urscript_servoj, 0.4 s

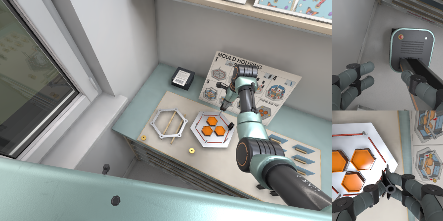R joints 34 -2 61 -2 -93 23, 602 -223 145, 4 -1 -100, 92 -38 4, 2, tips 0 -9 145, 12 9 147, -12 9 147. L joints -55 1 136 1 -81 91, 131 241 107, 0 0 -100, 0 -100 0, 38, tips 0 28 146, 12 -27 147, -12 -27 147. Torso joints 930. Base. Camera 119 10 826, 51 8 -86, 15 -99 0
servoj([0.5919, -0.0339, 1.0729, -0.0373, -1.6209, 0.4065]) # right
rq_move(252) # right
set_thumb([0.000, -0.009, 0.145]) # right
set_index([0.012, 0.009, 0.147]) # right
set_middle([-0.012, 0.009, 0.147]) # right
servoj([-0.9645, 0.0209, 2.3714, 0.0101, -1.4062, 1.5869]) # left
rq_move(177) # left
set_thumb([0.000, 0.028, 0.146]) # left
set_index([0.012, -0.027, 0.147]) # left
set_middle([-0.012, -0.027, 0.147]) # left
set_torso([0.930])
set_base([0.000, 0.000, 0.0000])

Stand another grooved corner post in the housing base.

servoj([0.5912, -0.0332, 1.0407, -0.0363, -1.5871, 0.4077]) # right
rq_move(255) # right
set_thumb([0.000, 0.006, 0.138]) # right
set_index([0.012, -0.003, 0.141]) # right
set_middle([-0.012, -0.003, 0.141]) # right
